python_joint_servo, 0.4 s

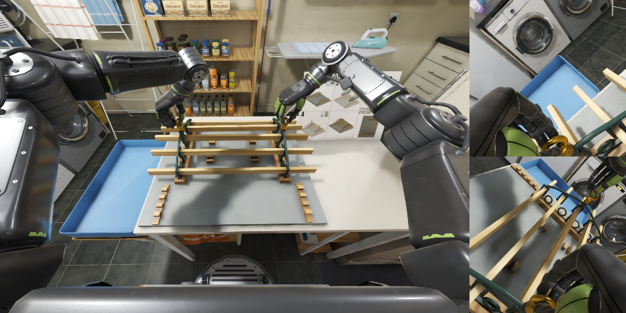R joints 89 31 -75 51 116 -92 -75, 575 -191 189, 0 0 -100, -15 99 0, 8, tips 15 35 124, 21 60 125, 4 57 125, -13 59 121, -28 58 109. L joints 109 21 -112 75 83 -105 130, 568 210 190, 0 0 -100, -13 -99 0, 7, tips 15 -36 124, 21 -59 125, 4 -57 125, -12 -55 122, -27 -60 109. Torso joints 401. Base. Head 0 50. Camera 102 -1 546, 64 0 -77, 0 -100 0
right.servo_j([1.545, 0.545, -1.305, 0.897, 2.024, -1.603, -1.315])
right.gripper.move(0.008)
right.move_thumb(0.015, 0.035, 0.124)
right.move_index(0.021, 0.060, 0.125)
right.move_middle(0.004, 0.057, 0.125)
right.move_ring(-0.013, 0.059, 0.121)
right.move_little(-0.028, 0.058, 0.109)
left.servo_j([1.896, 0.364, -1.959, 1.304, 1.453, -1.828, 2.267])
left.gripper.move(0.007)
left.move_thumb(0.015, -0.036, 0.124)
left.move_index(0.021, -0.059, 0.125)
left.move_middle(0.004, -0.057, 0.125)
left.move_ring(-0.012, -0.055, 0.122)
left.move_little(-0.027, -0.060, 0.109)
torso.move(0.401)
base.move(0.000, 0.000, 0.000)
head.move(-0.001, 0.870)

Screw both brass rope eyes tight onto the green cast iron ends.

right.servo_j([1.523, 0.711, -1.320, 1.219, 1.914, -1.303, -0.802])
right.gripper.move(0.004)
right.move_thumb(0.015, 0.036, 0.125)
right.move_index(0.021, 0.052, 0.125)
right.move_middle(0.004, 0.058, 0.126)
right.move_ring(-0.013, 0.052, 0.121)
right.move_little(-0.028, 0.053, 0.109)
left.servo_j([1.944, 0.502, -1.973, 1.542, 1.319, -1.628, 1.996])
left.gripper.move(0.001)
left.move_thumb(0.015, -0.037, 0.125)
left.move_index(0.021, -0.051, 0.125)
left.move_middle(0.004, -0.055, 0.125)
left.move_ring(-0.012, -0.052, 0.122)
left.move_little(-0.028, -0.054, 0.109)
